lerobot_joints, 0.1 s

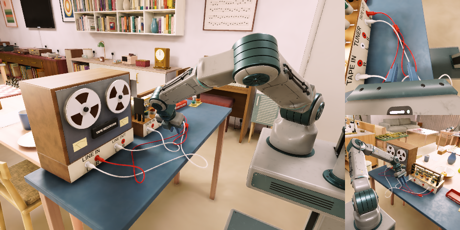R joints -71 60 -63 106 22 52 92, 508 102 863, 3 -58 -82, -100 -4 -1, 26. Torso joints 488. Base. Camera 138 806 1264, 45 -81 -38, -87 -49 3
{"j1.pos": -71.0, "j2.pos": 60.2, "j3.pos": -63.2, "j4.pos": 106.4, "j5.pos": 22.3, "j6.pos": 51.6, "j7.pos": 91.8, "grip.pos": 23, "t1.pos": 488.2, "forward.pos": 0.0, "left.pos": 0.0, "turn_left.pos": 0.0}

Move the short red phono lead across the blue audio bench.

{"j1.pos": -70.5, "j2.pos": 60.6, "j3.pos": -62.8, "j4.pos": 106.4, "j5.pos": 22.5, "j6.pos": 51.1, "j7.pos": 91.6, "grip.pos": 23, "t1.pos": 488.1, "forward.pos": 0.0, "left.pos": 0.0, "turn_left.pos": 0.0}
